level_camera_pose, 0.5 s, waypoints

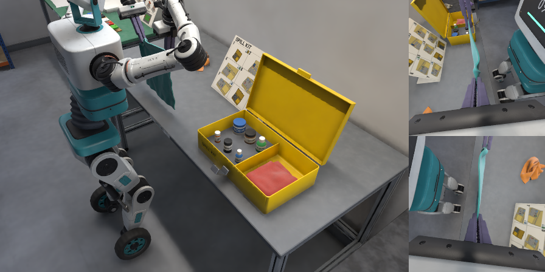R -157 666 1304, -14 97 20, 83 0 56, 3. L -297 689 1508, 35 79 -51, -83 0 -56, 4. Base. Camera 994, -1 65 76, 100 1 0
R461667576486597520583500556003 L426672627535579449417500444004 B500500500

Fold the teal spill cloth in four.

R471681582486597520582500557001 L435687634535579449417500444000
